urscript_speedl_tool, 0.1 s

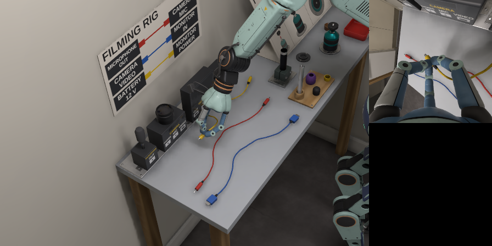R -48 1221 1106, -41 84 -35, 64 54 54, 0, tips 0 -4 142, 9 2 144, -10 2 144. Base. Camera 1309, -7 73 68, 100 9 0

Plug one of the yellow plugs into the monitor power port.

speedl(in_tool([0.079, 0.086, -0.050, -0.16, 0.67, 0.93]), a=5)
rq_move(224)
set_thumb([0.000, 0.000, 0.000])
set_index([0.000, 0.000, 0.000])
set_middle([0.000, 0.000, 0.000])
set_base([0.000, 0.000, 0.00])
